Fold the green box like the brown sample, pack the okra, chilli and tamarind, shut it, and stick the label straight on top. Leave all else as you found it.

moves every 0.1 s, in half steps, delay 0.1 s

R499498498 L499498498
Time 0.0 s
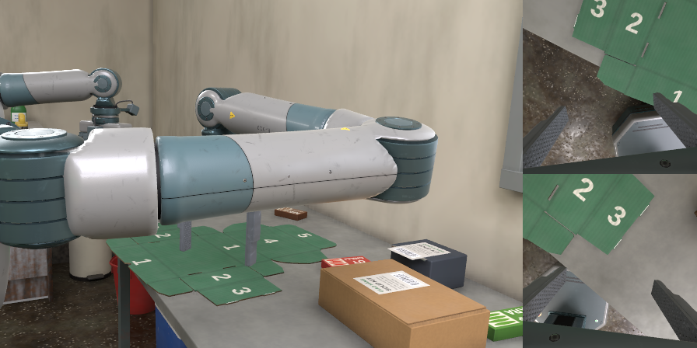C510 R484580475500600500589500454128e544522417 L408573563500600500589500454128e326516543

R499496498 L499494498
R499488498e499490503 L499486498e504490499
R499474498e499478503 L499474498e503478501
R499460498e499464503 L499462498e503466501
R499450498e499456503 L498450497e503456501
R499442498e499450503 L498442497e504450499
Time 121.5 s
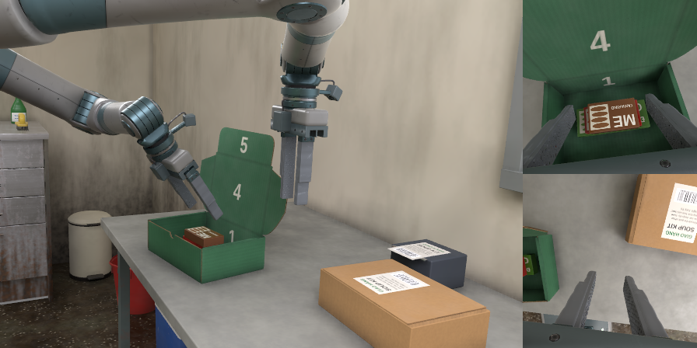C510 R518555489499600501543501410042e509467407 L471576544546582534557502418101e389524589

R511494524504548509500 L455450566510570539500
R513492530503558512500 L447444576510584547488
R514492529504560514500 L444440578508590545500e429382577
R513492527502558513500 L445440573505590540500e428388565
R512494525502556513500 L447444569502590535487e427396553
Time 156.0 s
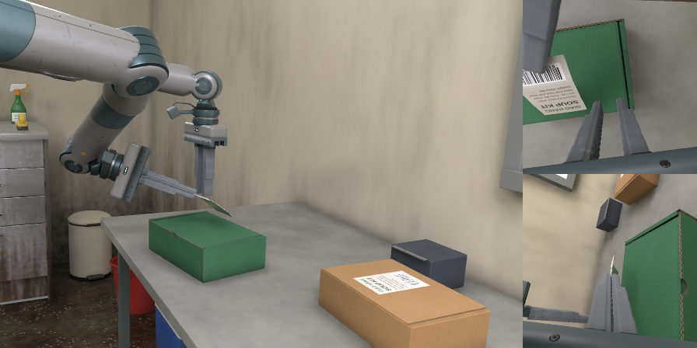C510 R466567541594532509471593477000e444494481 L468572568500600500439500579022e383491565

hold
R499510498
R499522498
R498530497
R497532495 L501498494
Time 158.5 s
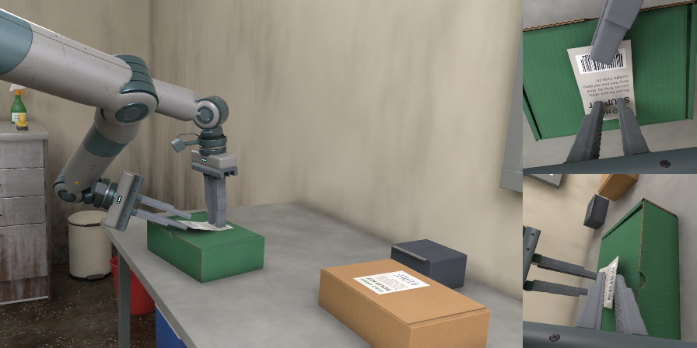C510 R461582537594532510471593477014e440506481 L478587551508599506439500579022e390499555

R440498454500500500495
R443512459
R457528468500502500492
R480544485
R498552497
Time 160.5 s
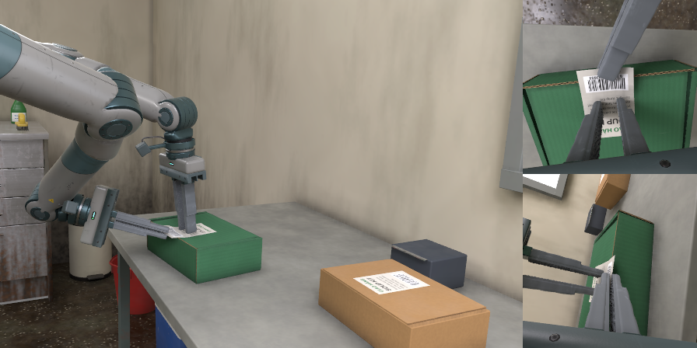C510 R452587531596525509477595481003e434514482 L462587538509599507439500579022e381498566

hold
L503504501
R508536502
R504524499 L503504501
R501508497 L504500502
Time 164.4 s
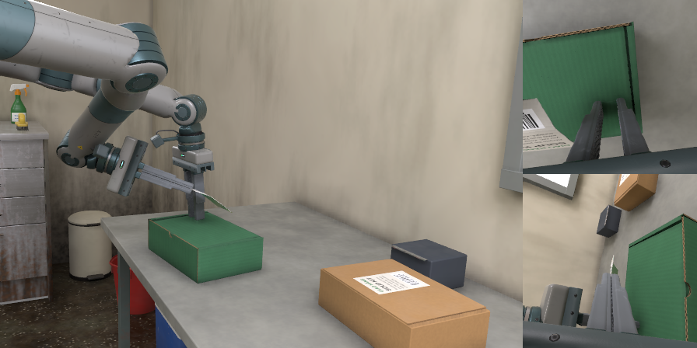C510 R465564540594532507470593478000e443493481 L464587564508599506442500582022e377498571

R502532499 L501494497
R498534497 L508474502
R497534495 L520452501
R494538494 L537446480
R492542491 L550454452
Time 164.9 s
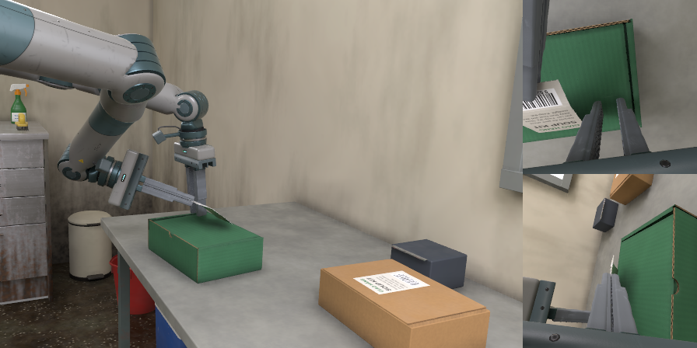C510 R465572540594532508471593478000e442499481 L467582565509599506442500582022e379495569

R489544488 L558474428e562492434
R489540488 L554496418e557502431
R488536489 L533522434e544514444
R490528492 L513538458e522530464
R492516496 L498540482e507532481
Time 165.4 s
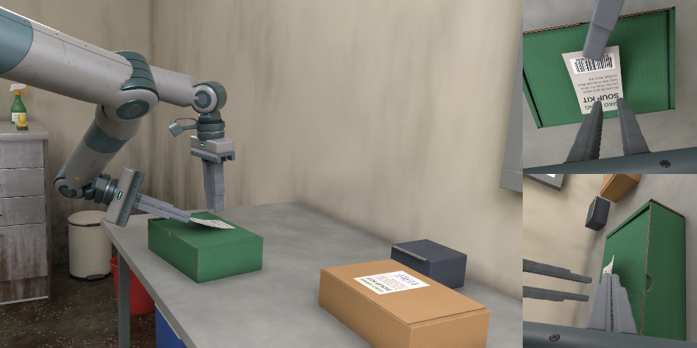C510 R463582538594532509470593478000e439506481 L478580551508599506442500582022e389495557

L496534493e506526487
L499524498
L499518498
R499494498 L499508498
R499492498500500500516
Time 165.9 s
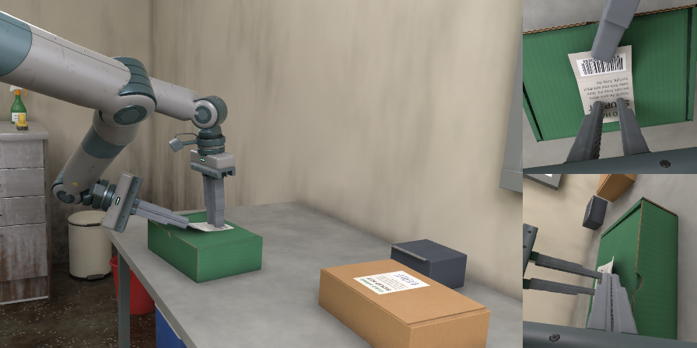C510 R462583538594532509470593478000e439507482 L478586549508599506442500582022e390499556

R499490498
R501490497500500500515
R502490499
R502494499
hold
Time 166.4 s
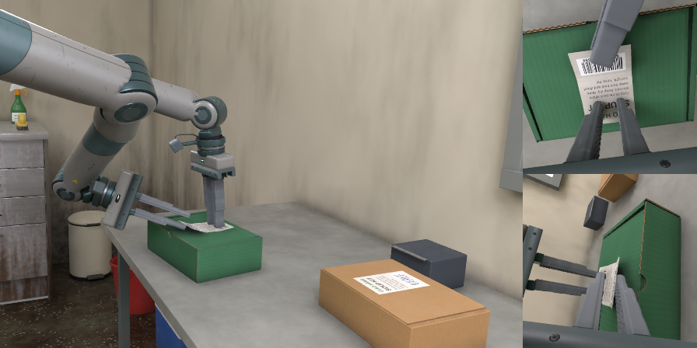C510 R462582538594532509470593478017e439505481 L478587549508599506442500582022e390499556

hold
R493498493
R485498488
R487498487
R493498493
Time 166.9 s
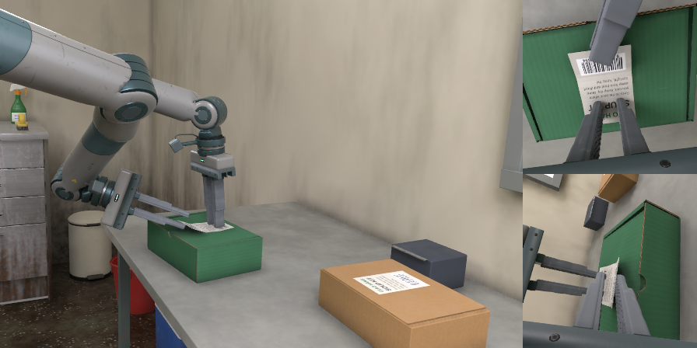C510 R461581537594532509470593478017e439506481 L478587549508599506442500582022e390499556

hold
hold
R485498488500504500500
R468500478500508500500
R452500467
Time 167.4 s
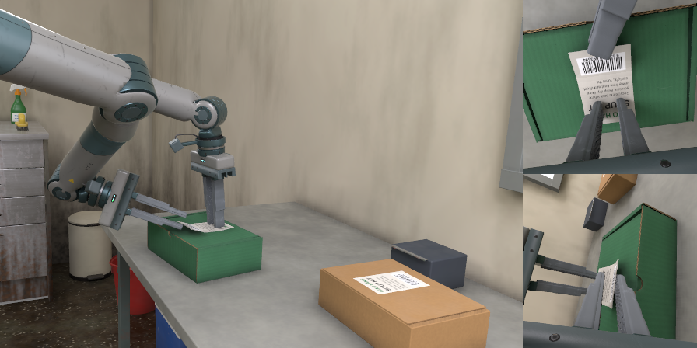C510 R459581536594532507470593478017e438506482 L478587549508599506442500582022e390499556

R446502462500504500495
R452516465
R466532475500500500488
R485544488
R502548499
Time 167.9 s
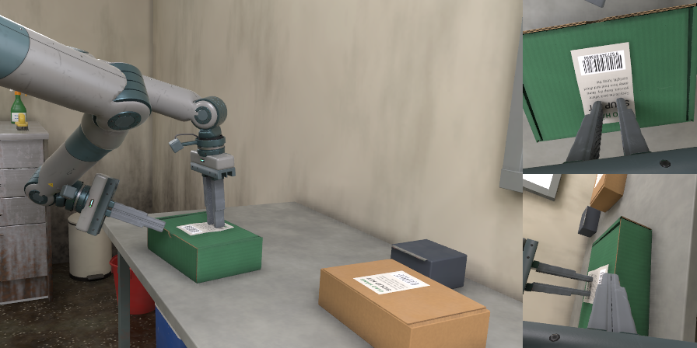C510 R449585529594532505469593479000e435512482 L478587549508599506442500582022e390499556

R512538507
R517524511 L496502498
R513510508 L490502492
R507502503 L481502486
L468502478
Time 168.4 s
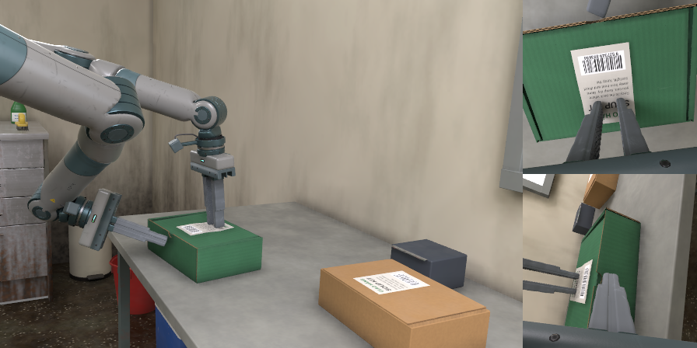C510 R452592531595532505470593479000e433516482 L477587549509599506442500582022e389499557

L461502473
L456502470
L453504466
L455504465
L457504468
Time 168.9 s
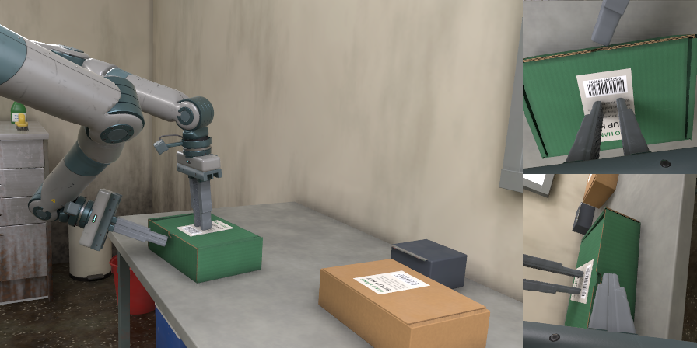C510 R451592531595532505470593479000e434515482 L469587543509599507442500582022e383498564

L457504468e486498514
L459504472
L471504478
hold
hold
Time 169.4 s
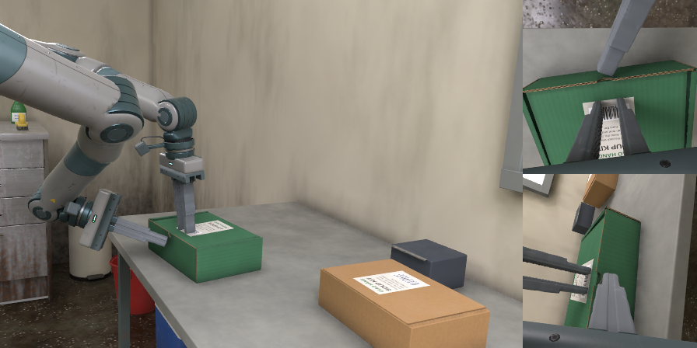C510 R451592531594532505469593479000e433515482 L461587538510599507442500582022e380497567

hold
R494494492498502501510 L497472499
R484488484498502504518 L496442505498502501508
R478478474494502506500 L491408526498498501500
R475474466494502509513 L481400547498494504512
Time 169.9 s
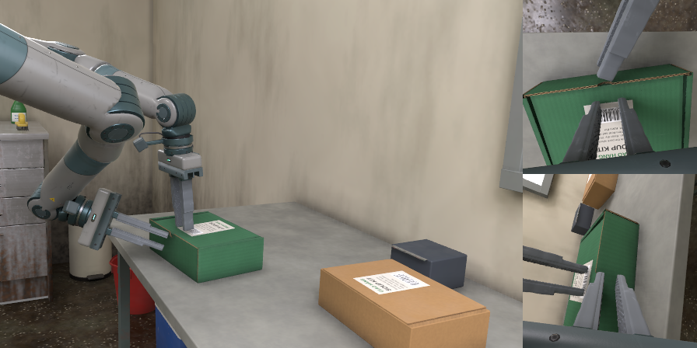C510 R450591530594534504468592478018e435514482 L461581539509599506443500582030e379493570

R477470462492502510500 L469408572494490506500e463450539
R480468460493500512512 L461422589493486507512e456456542
R485468460492500510500e529462493 L458432598494484509500e452462539
R486468461492500510507e526460495 L456436597494484509506e456468534
R489472466494502509500e521466496 L462446583496486508500
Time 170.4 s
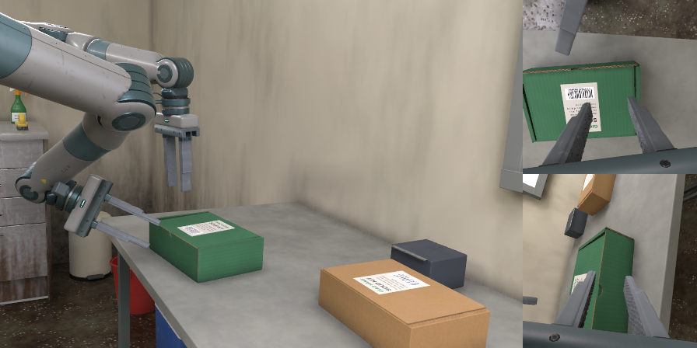C510 R445585521591542502460588473050e441506480 L453563557504600502435501576060e368482579

R493476471496502508500e517472496 L469458564497488507500
R495486482 L481474537
R498494489
hold
L501498497500500500500
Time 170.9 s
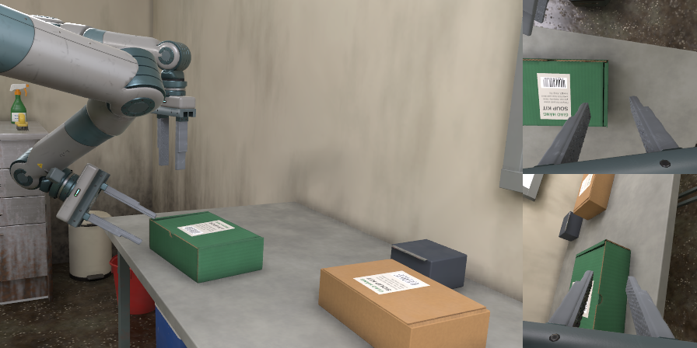C510 R444581517589546501456585470050e443503479 L448556568500600500430500572060e364479582

hold
hold
L498498497
hold
hold
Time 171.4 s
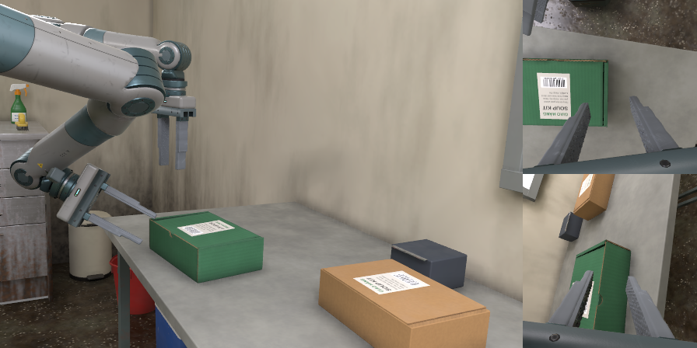C510 R444581517589546500457585471050e443503479 L448556568500600500430500572060e364479582

hold
hold
hold
hold
hold
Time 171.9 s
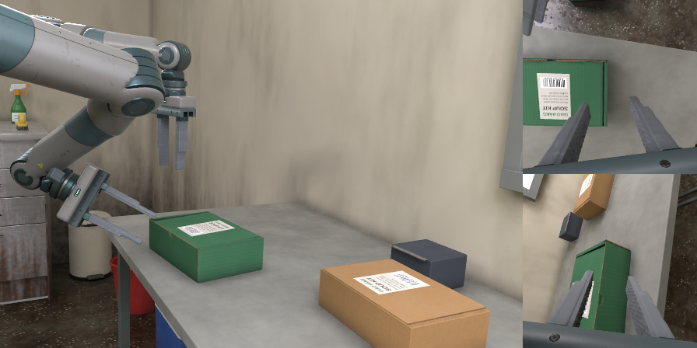C510 R444581517589546500457585471050e443503479 L448556568500600500430500572060e364479582

done
